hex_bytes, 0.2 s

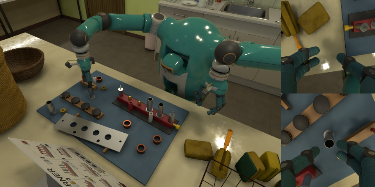R -250 562 700, 0 100 1, -39 -1 92, 31, tips 0 -25 145, 12 24 147, -12 24 146. L 266 493 474, 0 100 0, -69 0 73, 32, tips 0 25 145, 12 -24 147, -12 -24 147. Base. Camera 683, 2 67 74, 100 -2 0

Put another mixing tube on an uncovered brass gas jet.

803808875800800800C03800800800800800800800800800800800800800800800BEB800800800800800800800800800800800800
